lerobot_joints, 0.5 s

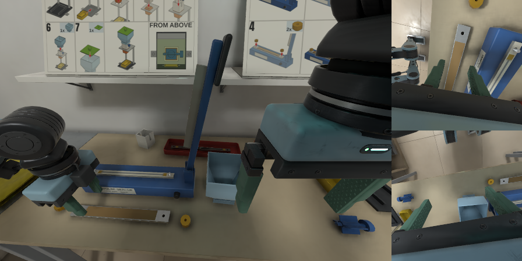R joints 156 35 -75 122 -53 102 -86, 346 -120 988, 0 0 -100, 0 100 0, 110. L joints 139 62 -92 125 99 -93 -30, 440 273 823, 1 0 -100, 100 -5 1, 48. Torso joints 233. Base. Camera 255 0 1152, 84 0 -54, 0 -100 0
{"right_j1.pos": 156.3, "right_j2.pos": 34.7, "right_j3.pos": -75.5, "right_j4.pos": 122.0, "right_j5.pos": -52.6, "right_j6.pos": 101.6, "right_j7.pos": -85.6, "right_grip.pos": 100, "left_j1.pos": 139.2, "left_j2.pos": 62.4, "left_j3.pos": -92.0, "left_j4.pos": 125.0, "left_j5.pos": 99.0, "left_j6.pos": -93.4, "left_j7.pos": -30.1, "left_grip.pos": 43, "t1.pos": 233.0, "forward.pos": 0.0, "left.pos": 0.0, "turn_left.pos": 0.0}

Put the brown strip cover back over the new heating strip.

{"right_j1.pos": 156.3, "right_j2.pos": 34.7, "right_j3.pos": -75.5, "right_j4.pos": 122.0, "right_j5.pos": -52.6, "right_j6.pos": 101.6, "right_j7.pos": -85.6, "right_grip.pos": 100, "left_j1.pos": 133.0, "left_j2.pos": 62.8, "left_j3.pos": -94.4, "left_j4.pos": 126.0, "left_j5.pos": 92.0, "left_j6.pos": -88.5, "left_j7.pos": -29.8, "left_grip.pos": 40, "t1.pos": 233.0, "forward.pos": 0.0, "left.pos": 0.0, "turn_left.pos": 0.0}
